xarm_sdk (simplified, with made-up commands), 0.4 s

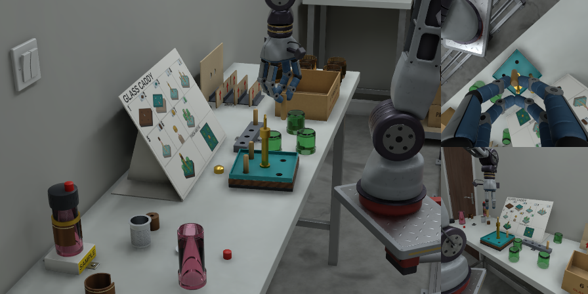R 579 -117 1059, 0 0 -100, 96 28 0, 8, tips 19 -12 146, 18 12 146, -18 5 144, -18 -5 144. Base. Camera 1241 1464 1672, -28 -87 -40, -95 31 -2
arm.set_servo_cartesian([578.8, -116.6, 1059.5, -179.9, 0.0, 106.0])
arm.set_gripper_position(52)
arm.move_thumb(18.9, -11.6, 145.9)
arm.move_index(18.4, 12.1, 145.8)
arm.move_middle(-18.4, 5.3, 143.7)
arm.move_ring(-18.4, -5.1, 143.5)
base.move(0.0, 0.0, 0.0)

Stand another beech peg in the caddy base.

arm.set_servo_cartesian([588.3, -113.7, 973.1, -179.9, 0.1, 105.6])
arm.set_gripper_position(0)
arm.move_thumb(18.4, 4.9, 138.4)
arm.move_index(18.4, -12.5, 133.3)
arm.move_middle(-18.4, -11.8, 134.6)
arm.move_ring(-18.4, 11.9, 133.9)
base.move(0.1, 0.1, 0.0)
